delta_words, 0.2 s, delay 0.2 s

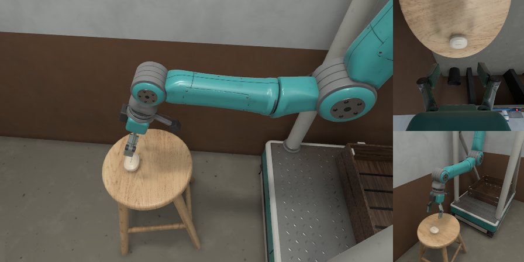R -179 626 438, -35 94 2, -7 0 -100, 80. Camera 1215, 0 80 60, 100 0 0

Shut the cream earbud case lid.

done
